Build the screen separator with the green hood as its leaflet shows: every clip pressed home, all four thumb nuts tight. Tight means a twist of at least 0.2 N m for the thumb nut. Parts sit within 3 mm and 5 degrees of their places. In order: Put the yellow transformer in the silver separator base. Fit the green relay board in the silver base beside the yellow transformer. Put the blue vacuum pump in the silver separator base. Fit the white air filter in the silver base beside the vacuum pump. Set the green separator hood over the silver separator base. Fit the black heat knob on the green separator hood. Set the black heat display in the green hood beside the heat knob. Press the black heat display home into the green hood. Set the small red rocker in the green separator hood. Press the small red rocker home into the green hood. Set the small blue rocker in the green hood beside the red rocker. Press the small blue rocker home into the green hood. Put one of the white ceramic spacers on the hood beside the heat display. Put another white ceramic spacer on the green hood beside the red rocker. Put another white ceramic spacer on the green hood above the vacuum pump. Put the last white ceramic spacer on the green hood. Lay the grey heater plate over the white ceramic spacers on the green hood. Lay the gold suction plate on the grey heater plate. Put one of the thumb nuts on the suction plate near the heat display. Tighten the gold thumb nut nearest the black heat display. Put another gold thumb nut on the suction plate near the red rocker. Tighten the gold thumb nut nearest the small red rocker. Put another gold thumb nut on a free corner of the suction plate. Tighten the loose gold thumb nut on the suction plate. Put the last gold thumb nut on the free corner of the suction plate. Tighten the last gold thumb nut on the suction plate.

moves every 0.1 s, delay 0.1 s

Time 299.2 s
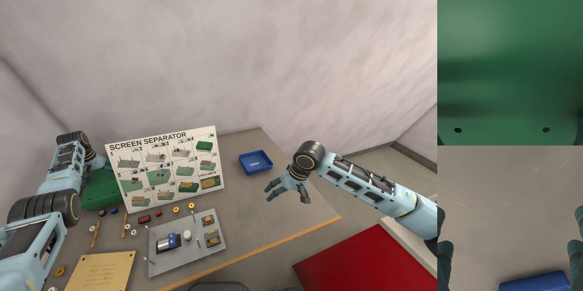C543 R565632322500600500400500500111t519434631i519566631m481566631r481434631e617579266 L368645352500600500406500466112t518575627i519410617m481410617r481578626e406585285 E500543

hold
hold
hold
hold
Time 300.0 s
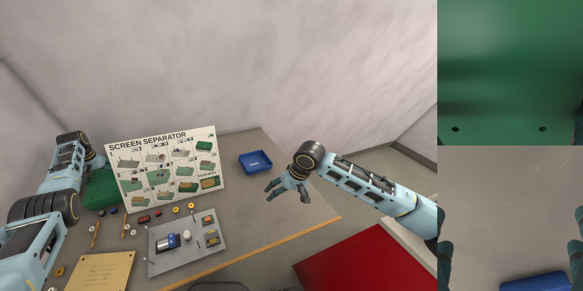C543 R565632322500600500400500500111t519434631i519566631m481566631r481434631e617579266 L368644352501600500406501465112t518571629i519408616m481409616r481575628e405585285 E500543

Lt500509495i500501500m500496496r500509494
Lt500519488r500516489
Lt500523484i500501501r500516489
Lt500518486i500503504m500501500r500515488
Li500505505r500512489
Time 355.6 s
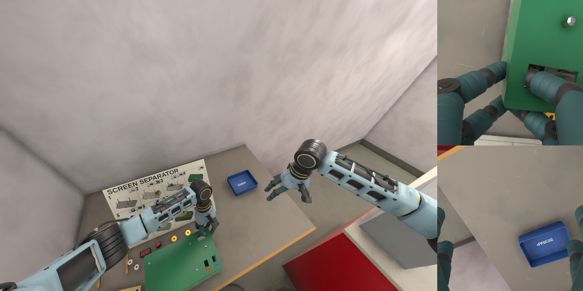C543 R565631321500600500400500500111t519434631i519566631m481566631r481434631e617578265 L489678304509593464417487445000t518505630i519492630m481494630r481503630e429611272 E500543

L499505499
L499505499
L499505499
L499506499
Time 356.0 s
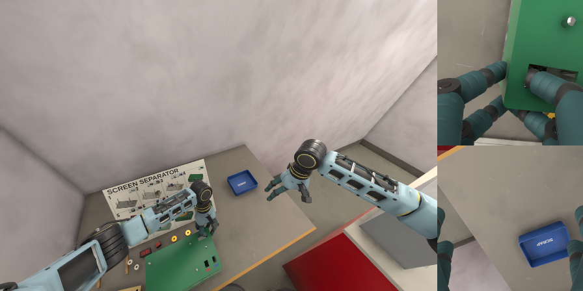C543 R565631321500600500400500500111t519434631i519566631m481566631r481434631e617578265 L489680304509593464417487445000t518505630i519492630m481494630r481503630e429611272 E500543

L499506499
L499506499
L499506499
L499506499
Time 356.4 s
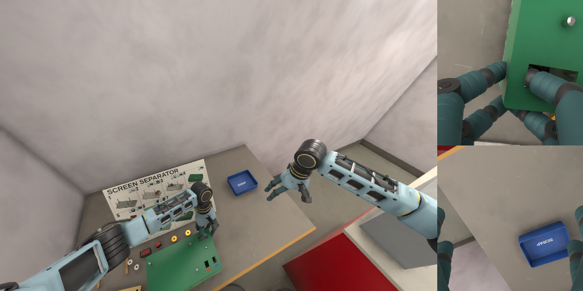C543 R565631321500600500400500500111t519434631i519566631m481566631r481434631e617578265 L489682304509593464417487445000t518505630i519492630m481494630r481503630e430611272 E500543

L499504499
L499502499
L499502499
L499502499
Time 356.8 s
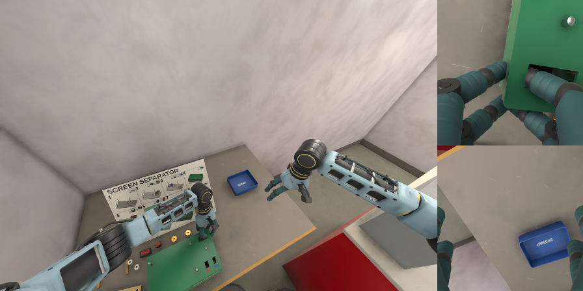C543 R565631321500600500400500500111t519434631i519566631m481566631r481434631e617578265 L489684304509593464417487445000t518505630i519492630m481494630r481503630e431611272 E500543

L499502499
L500502499
L500503499
L499498499
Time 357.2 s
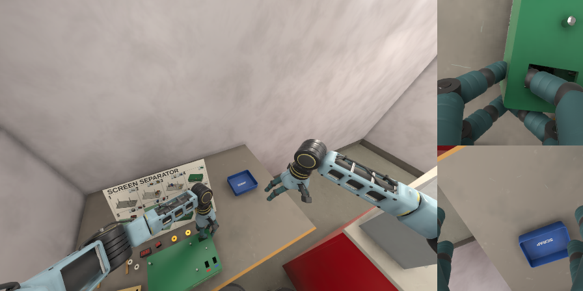C543 R565631322500600500400500500111t519434631i519566631m481566631r481434631e617578266 L489685304509593464417487445000t518505629i519492630m481494630r481503630e431611272 E500543

L499498499
hold
hold
hold
hold
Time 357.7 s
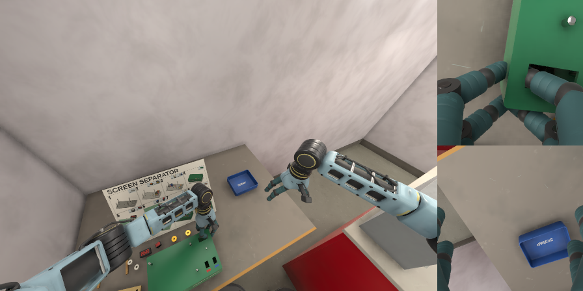C543 R565631321500600500400500500111t519434631i519566631m481566631r481434631e617578265 L489685304509593464417487445000t518505629i519492630m481494630r481503630e431611272 E500543

hold
hold
Lt501476485i499537470
hold
hold
L499499499
L500500499
hold
hold
L499500499
hold
hold
L499499499
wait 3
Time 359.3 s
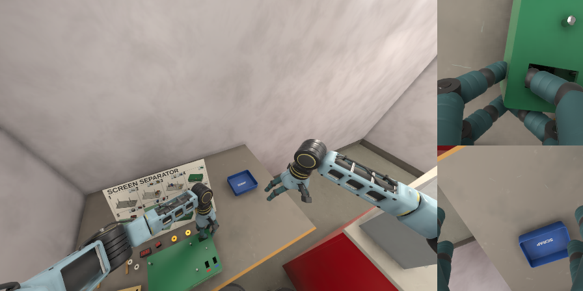C543 R565631322500600500400500500111t519434631i519566631m481566631r481434631e617578265 L489685304509593464417487445000t519505629i519492630m481494630r481503630e431611272 E500543

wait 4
L499500499500500500500t500483490i499528481m500528481r500472480
Lt500495498i500509496m500509496r500491496
Lt500501500i500499500m500499500r500501500
Lt500503500i500497500m500497500r500504500
Lt500505500i500495500m500496500r500507500
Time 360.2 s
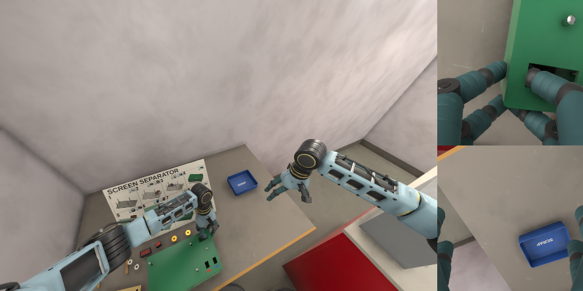C543 R565631322500600500400500500111t519434631i519566631m481566631r481434631e617578266 L489685304509593465417487445001t519508630i519491630m481491631r481504630e431611272 E500543

Lt500509500i500490500m500493499r500515500
L499499499t499510500i500492501m500494500r500517501
Lt499510500i500496501m500495500r500519502
Lt499507501r500518503
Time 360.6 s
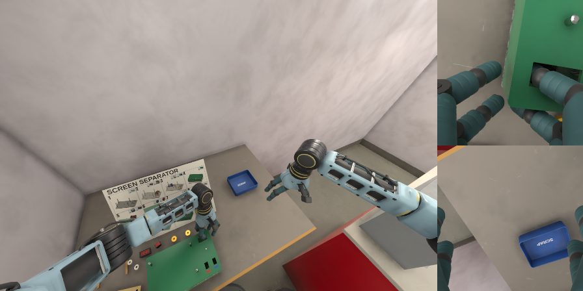C543 R565631321500600500400500500111t519434631i519566631m481566631r481434631e617578265 L489685304508593465417487445016t519515630i519483630m481486630r481509628e431611272 E500543

Lt499505501r500517504
Lt500499500i500504499m500504499r500504502
Lt500491497i500513495m500513495r500492498
Lt500484494i500522490m500522490r500482493
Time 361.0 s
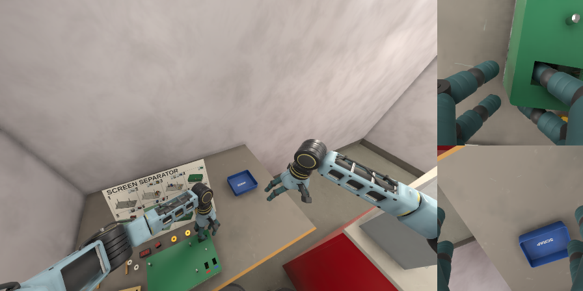C543 R565631321500600500400500500111t519434631i519566631m481566631r481434631e617578265 L489685304508593465417487445022t519521631i519483631m481484631r481515628e431611272 E500543

Lt500484494i500521490m500521490r500480492
Lt500491497i500513494m500512495r500488496
Lt500498500i500508497m500506498r500494499
Lt500501502i500502500m500501501r500499501
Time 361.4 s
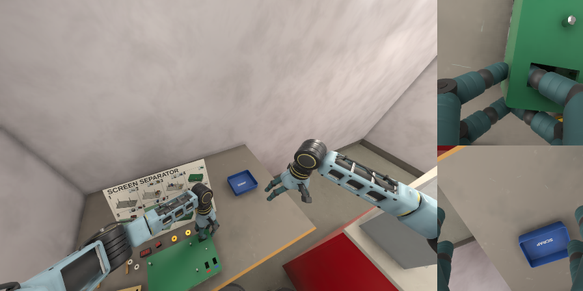C543 R565631321500600500400500500111t519434631i519566631m481566631r481434631e617578265 L489685304508593465417487445002t519511628i519492627m481495627r481506627e431611272 E500543

L498498499t499503502i500499501m500499501r500502502
L498496498i500498501m500497501r500504502
L497495499i500499501m500498501r500504502
L496493499i500499501r500504502
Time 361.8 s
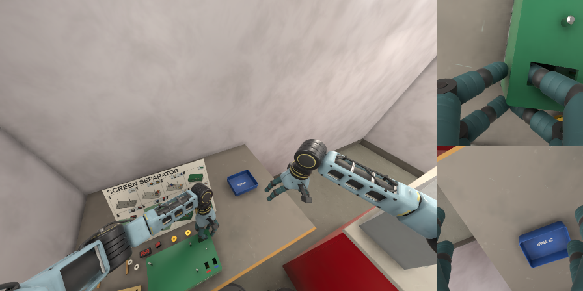C543 R565631321500600500400500500111t519434631i519566631m481566631r481434631e617578265 L489684304508593465417487445007t519514630i519490629m481492629r481507628e431611272 E500543

L496492499i500498501m500499501r500505502
L496491499t500501501m500498501r500505502
L496492500
L497492500
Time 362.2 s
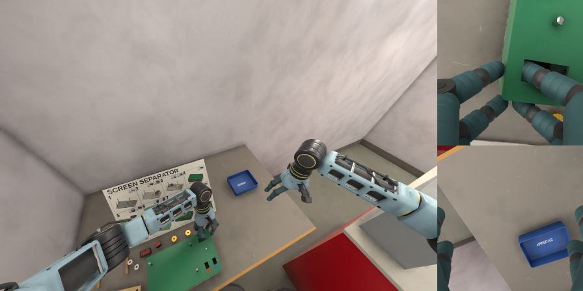C543 R565631321500600500400500500111t519434631i519566631m481566631r481434631e617578265 L488682304508593464417487445012t518515631i519487631m481490630r481511630e429611272 E500543

L497492500i500501500m500499501
L497492500i500501500
L497492500
L497492499t500502500i500496500m500493501r500505501
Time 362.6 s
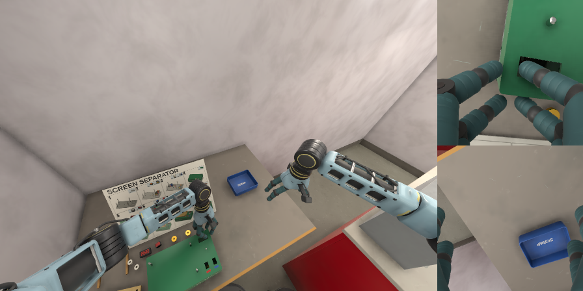C543 R565631321500600500400500500111t519434631i519566631m481566631r481434631e617578265 L487679304509593464417487445013t518515631i519486631m481489631r481512630e428611272 E500543

L497492499i500496500
L499501499i500496500m500494500
Li500499500
hold
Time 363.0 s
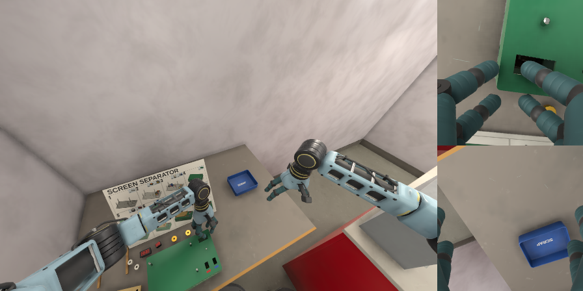C543 R565631321500600500400500500111t519434631i519566631m481566631r481434631e617578265 L487679304509593464417486445019t518517631i519482631m481483631r481517631e428610272 E500543

L500501499r500501500
hold
L499497499t500495500i500505500m500505500r500495500
L497491499
L497485496502501500500t500495500i500505500m500505500r500495500
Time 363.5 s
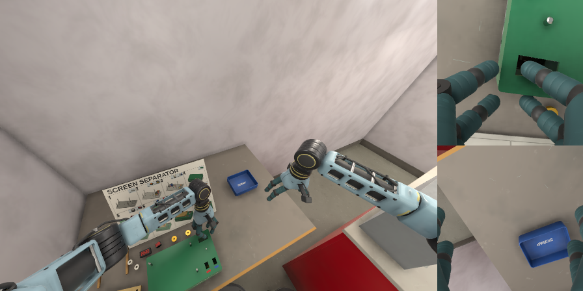C543 R565631321500600500400500500111t519434631i519566631m481566631r481434631e617578265 L487679304508593464417486445017t518516631i519483631m481483631r481517631e428610272 E500543

L499484486508504501500t500496500i500505500m500505500r500495500
L503485474515507502500t500496499i500506498m500506498r500494498
L506487466519509503500t500499500i500501500m500501500r500499500
L508487463521510503500t500496499i500506498m500506498r500494498
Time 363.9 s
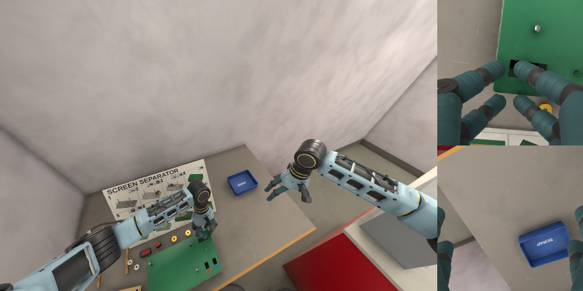C543 R565631321500600500400500500111t519434631i519566631m481566631r481434631e617578265 L487674300506596474415491448003t518510631i519490630m481490630r481509630e422611268 E500543

L508487463521510503500t500500501i500499501m500499501r500501501
L506489466519509502500t500497499i500504499m500504499r500496499
L497493472513506501500t500501500i500498501m500498501r500502501
L488497479t500501500m500499501
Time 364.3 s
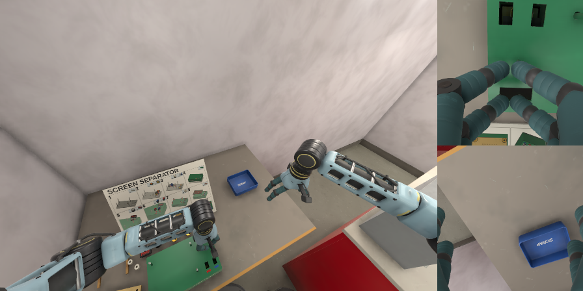C543 R565631322500600500400500500111t519434631i519566631m481566631r481434631e617578266 L490670290501600496410499456000t518508631i519492630m481492630r481507630e417612264 E500543

L481501483i500498501
L477503485
L476504485
L476504485
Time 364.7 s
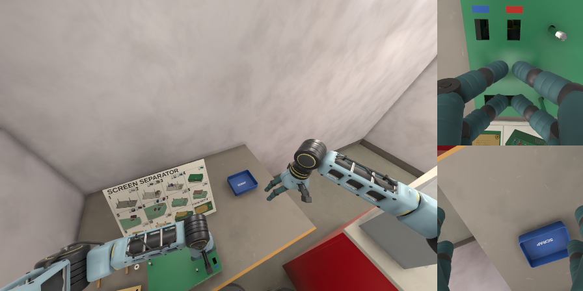C543 R565631322500600500400500500111t519434631i519566631m481566631r481434631e617578266 L485670285501600500409501458002t518509631i519490631m481491631r481509631e412611261 E500543

L476505486
L476506487
L475506489
L475506489
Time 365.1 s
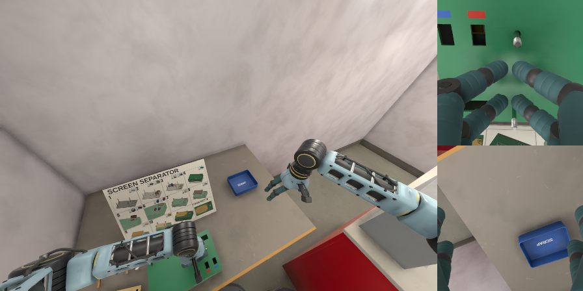C543 R565631322500600500400500500111t519434631i519566631m481566631r481434631e617578266 L477672280501600500409501458003t518509631i519490631m481490631r481509631e403608255 E500543

L474506489
L476505489
L483503492
hold
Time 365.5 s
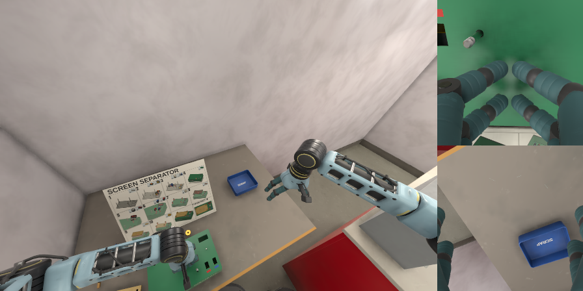C543 R565631322500600500400500500111t519434631i519566631m481566631r481434631e617578266 L470674277501600500409501458003t518509631i519490631m481490631r481509631e398604252 E500543

hold
hold
hold
hold
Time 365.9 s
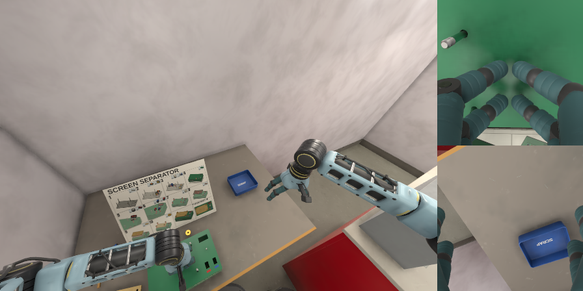C543 R565631322500600500400500500111t519434631i519566631m481566631r481434631e617578266 L467674277501600500409500458003t518509631i519490631m481490631r481509631e396603251 E500543

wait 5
L500500499
L500502499
L500503499
L500504499
L500504498
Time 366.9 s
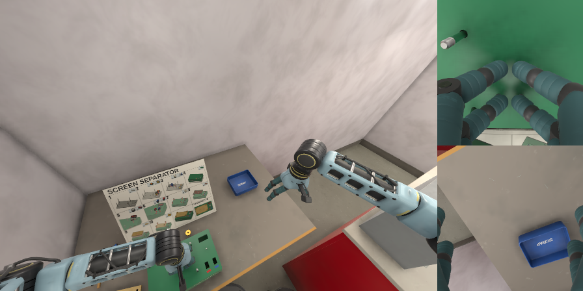C543 R565631322500600500400500500111t519434631i519566631m481566631r481434631e617578266 L468675277501600500409500458003t518509631i519490631m481490631r481509631e397604251 E500543

L500504498
L499504498
L499504499
L499505499
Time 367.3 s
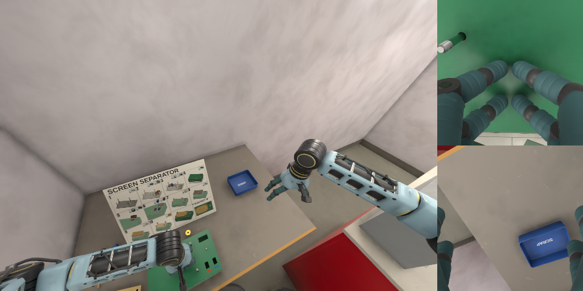C543 R565631322500600500400500500111t519434631i519566631m481566631r481434631e617578266 L468676276501600500409500458003t518509631i519490631m481491631r481509631e397604251 E500543

L499500499
hold
hold
hold
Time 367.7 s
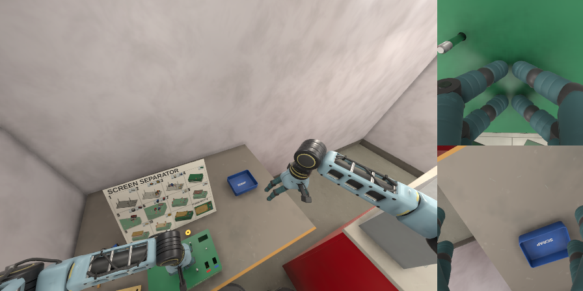C543 R565631322500600500400500500111t519434631i519566631m481566631r481434631e617578266 L468676276501600500409500458003t518509631i519490631m481491631r481509631e397604251 E500543

Lm500499500r500501500
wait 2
L500502499
L500505499
L500506499
L500507499r500499500
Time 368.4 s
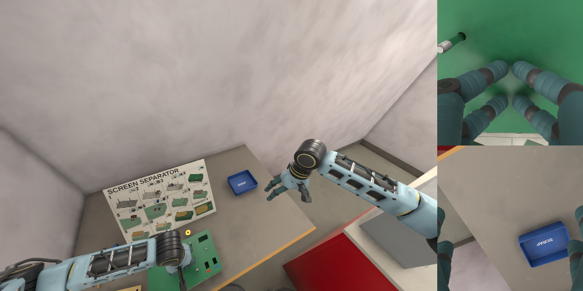C543 R565631322500600500400500500111t519434631i519566631m481566631r481434631e617578266 L468676277501600500409500458002t518509631i519491631m481491631r481510631e397604251 E500543

hold
Lm500500501r500499501
L499507499
Lt500500501
hold
hold
L499507499500500500500
Lt501501501
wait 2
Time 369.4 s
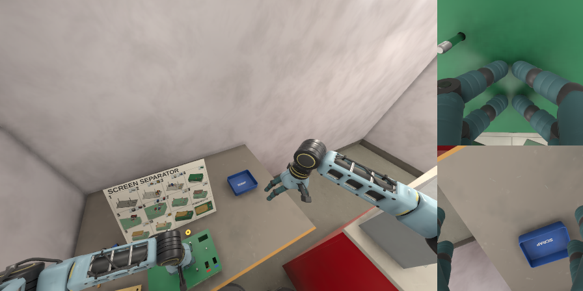C543 R565631322500600500400500500111t519434631i519566631m481566631r481434631e617578266 L467676277500600500409500458002t519509631i519491631m481491631r481510631e397604252 E500543

hold
Lt500502501
hold
Li500499501
hold
Lm500499501
hold
Lm500499500
L499498500t500514500i500487500m500488500r500510500
L499495499t500523500i500479500m500479500r500519500
L498490499t500524499i500477499m500477499r500522499
L498485498t500510499i500489499m500490499r500511499
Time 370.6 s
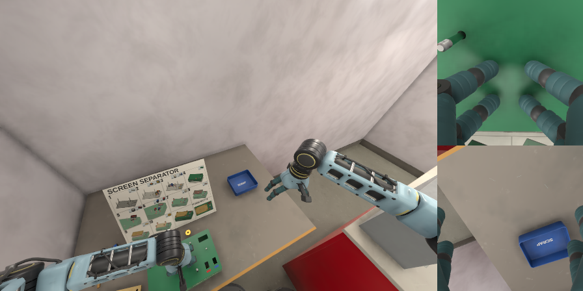C543 R565631322500600500400500500111t519434631i519566631m481566631r481434631e617578266 L467675276500600500409500458038t519529631i519475631m481475631r481524631e397604251 E500543

L496480499t500498500i500499500m500499500r500502500
L494477500t500494500m500504500
L492475502i500503500
L491474503t500498500i500502500
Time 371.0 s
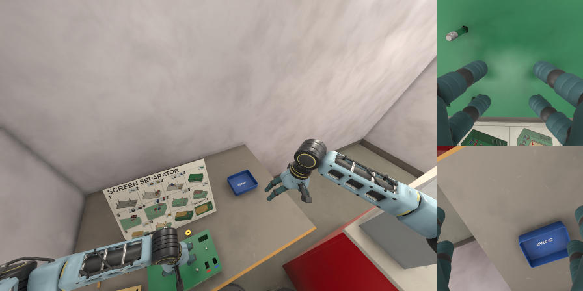C543 R565630322500600500400500500111t519434631i519566631m481566631r481434631e617578266 L466668277500600500409501458037t519527631i519473631m481474631r481526631e394601252 E500543

L491477503
L494485501
L496493500
hold
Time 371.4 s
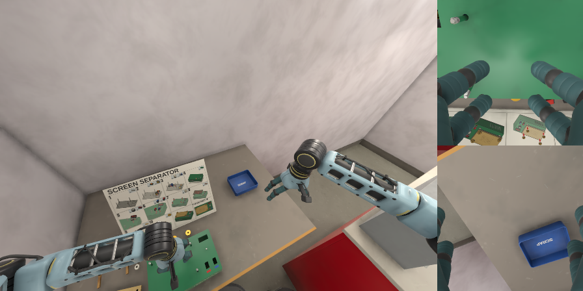C543 R565631322500600500400500500111t519434631i519566631m481566631r481434631e618578266 L464662278500600500409500458036t519526631i519474631m481474631r481526631e392598252 E500543

hold
hold
L500500499
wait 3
L500501499 B497499500
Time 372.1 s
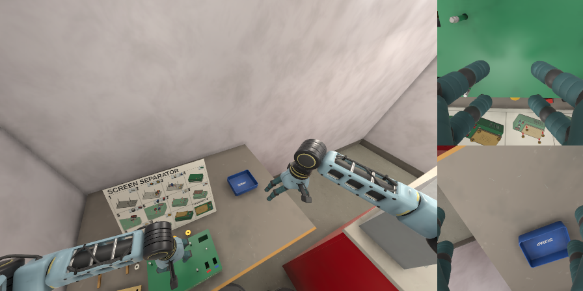C543 R565631322500600500400500500111t519434631i519566631m481566631r481434631e618578266 L464662278500600500409500458036t519526631i519474631m481474631r481526631e392598252 E500543

B486495500
L501500498 B472489500
B465486500
B467488500
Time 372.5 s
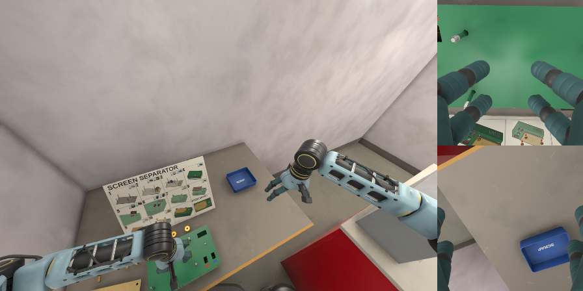C544 R566630320501600500400501500111t519434631i519566631m481566631r481434631e619577263 L464662276501600500409500458036t519526631i519474631m481474631r481526631e393598249 E500543

B479492500
hold
hold
hold
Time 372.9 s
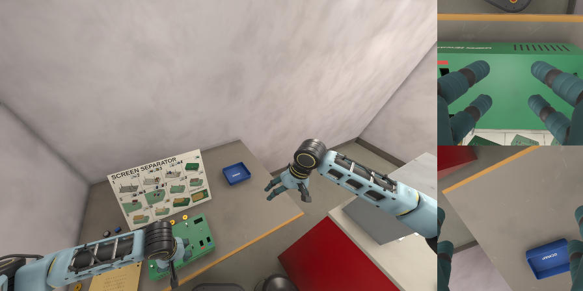C543 R565631323500600500400500500111t519434631i519566631m481566631r481434631e616578268 L463662279500600500409500458036t519526631i519474631m481474631r481526631e391598254 E500543

hold
hold
hold
hold
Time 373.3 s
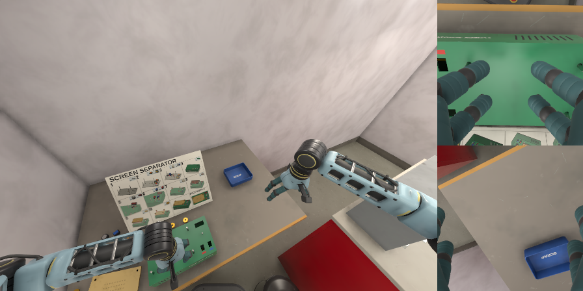C543 R565630321501600500400501500111t519434631i519566631m481566631r481434631e618578265 L464662277500600500409500458036t519526631i519474631m481474631r481526631e392598251 E500543

hold
hold
hold
hold
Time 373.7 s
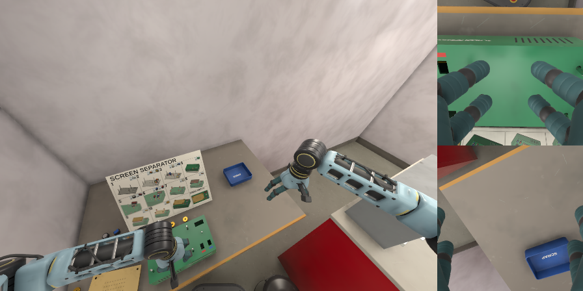C543 R565631322501600500400501500111t519434631i519566631m481566631r481434631e617578266 L464662278500600500409500458036t519526631i519474631m481474631r481526631e392598252 E500543

hold
hold
hold
L500499503
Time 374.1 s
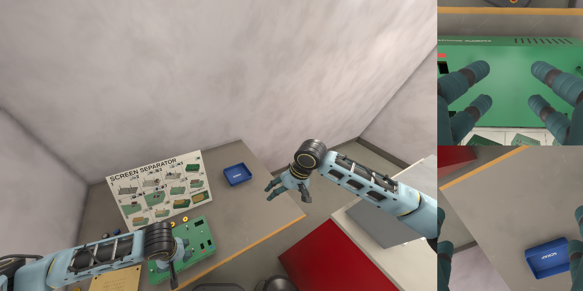C543 R565631322500600500400500500111t519434631i519566631m481566631r481434631e617578266 L464662278500600500409500458036t519526631i519474631m481474631r481526631e392598252 E500543

L502498510502500499500e503503500
L505495520504501497500e505507498
L507492531507501496500e508511495
L507489542509501495500e512515493
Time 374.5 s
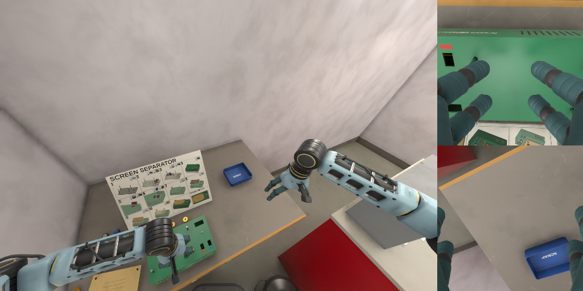C543 R565631322501600500400501500111t519434631i519566631m481566631r481434631e618578266 L465661283503600503409504459036t519526631i519474631m481474631r481526631e393600251 E500543

L503486553511500494500e515518490
L496484562512498494500e518520487
L484483566513496494500e520522483
L468485566512494496500e522523478
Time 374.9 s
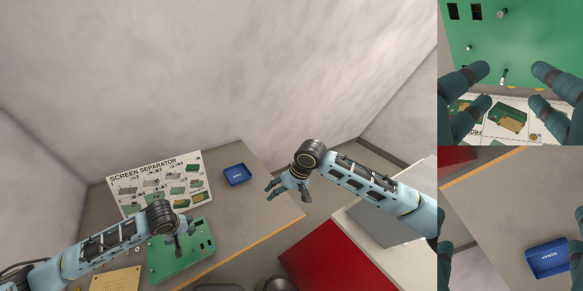C543 R565631322500600500400500500111t519434631i519566631m481566631r481434631e617578266 L465656302509598515410515459036t519526631i519474631m481474631r481526631e399606248 E500543

L449489560511491498500e523523473
L429496549508488500500e525522469
L411505533505485501500e526520464
L396515512501483503500e526518461
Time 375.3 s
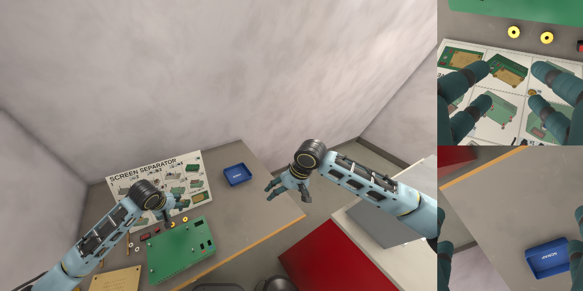C543 R565631322500600500400500500111t519434631i519566631m481566631r481434631e617578265 L450653319510596524415521452036t519526631i519474631m481474631r481526631e404612242 E500543

L387524489498482505500e526514459
L385531466494482506500e526511459
L389534446491483506500e525507460
L398535431489484506500e523504462
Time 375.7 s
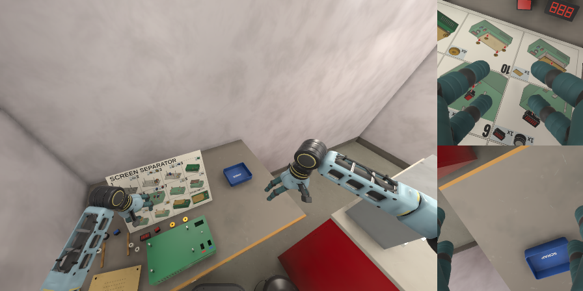C543 R565631322500600500400500500111t519434631i519566631m481566631r481434631e618578266 L410662314502598522426516435036t519526631i519474631m481474631r481526631e414617226 E500543

L412532423488485506500e521501465
L428527422489487505500e518500470
L445520430490489504500e515499476
L461514444492492503500
